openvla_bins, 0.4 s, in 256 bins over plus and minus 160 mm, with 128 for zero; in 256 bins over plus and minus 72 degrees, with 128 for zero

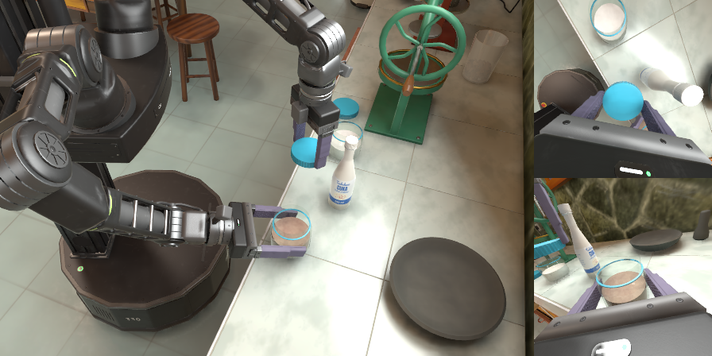R 60 116 925, 95 8 29, 14 74 -65, 85. L 93 -63 956, -1 67 75, 47 66 -59, 79. Camera 815, 1 -66 -75

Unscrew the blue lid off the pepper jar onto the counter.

127 174 86 128 140 141 153 147 116 153 127 185 192 138
